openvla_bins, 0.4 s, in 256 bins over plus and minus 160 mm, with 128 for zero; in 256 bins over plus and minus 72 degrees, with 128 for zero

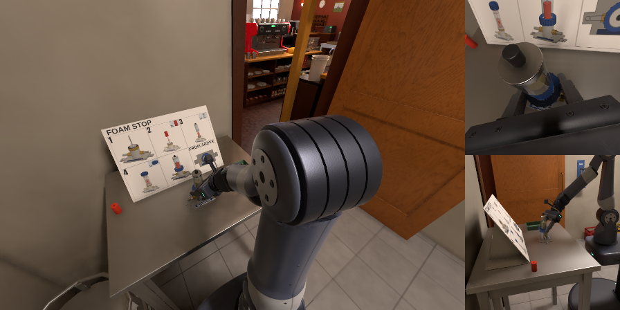R -132 129 662, -63 29 72, 52 -54 66, 54. Camera 580, 0 -78 -63

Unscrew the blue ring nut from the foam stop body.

128 129 126 128 67 80 103
